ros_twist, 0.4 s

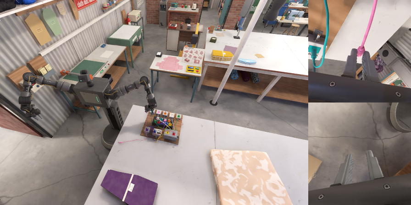R 439 -502 1172, 1 1 -100, -71 71 0, 27. L 19 603 1049, -9 -47 -88, 32 -85 42, 12. Base. Camera 1012 919 2391, -65 -14 -75, -20 98 -1

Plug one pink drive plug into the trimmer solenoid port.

right_twist: {linear: {x: 0.000, y: 0.000, z: 0.000}, angular: {x: 0.00, y: 0.00, z: 0.00}}
right_gripper: {position: 0.027}
left_twist: {linear: {x: -0.158, y: 0.209, z: 0.054}, angular: {x: 0.68, y: -0.32, z: -0.47}}
left_gripper: {position: 0.000}
cmd_vel: {linear: {x: 0.000, y: 0.000}, angular: {z: 0.000}}
